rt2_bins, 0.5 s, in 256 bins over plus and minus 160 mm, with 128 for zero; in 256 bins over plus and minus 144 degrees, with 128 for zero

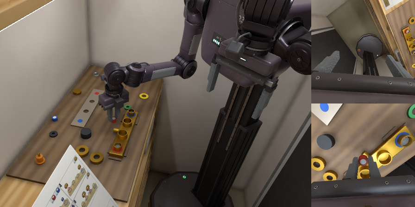R 418 -224 95, 0 -1 -100, -99 -12 0, 22. L 354 230 481, 0 0 -100, 19 -98 0, 110. Base. Camera 786 507 809, -49 -62 -61, -83 54 11

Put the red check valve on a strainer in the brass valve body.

0 154 211 127 128 128 134 215 128 129 128 128 128 128 0 128 128 128
